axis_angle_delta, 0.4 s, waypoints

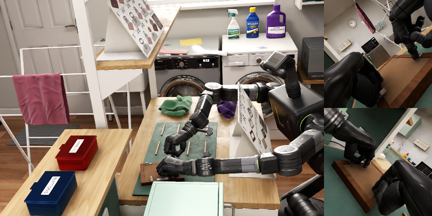R 724 102 43, 42 22 -88, 80 37 48, 0, tips 21 43 81, 18 44 123, 6 43 75, -10 40 66, -23 39 60. L 784 183 33, 51 -36 -78, -64 45 -62, 0, tips 21 -44 80, 17 -49 125, 6 -43 74, -10 -40 66, -22 -39 60. Base. Camera 956 1496 975, -14 -89 -43, -98 19 -9

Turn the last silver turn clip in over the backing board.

right position: 6.0 -2.4 1.4; rotation: 0.37 -0.81 -0.45 0.2; thumb: 0.0 0.1 0.0; index: -0.1 0.4 0.1; middle: 0.0 0.0 0.0; ring: 0.0 0.0 0.1; little: 0.0 0.0 0.0
left position: 0.0 0.0 -0.4; rotation: 0.74 0.55 -0.39 0.2; thumb: 0.0 0.0 0.0; index: 0.1 0.3 -0.1; middle: 0.0 0.0 0.0; ring: 0.0 0.0 0.0; little: 0.0 0.0 0.0
base: 0.0 0.0 0.0
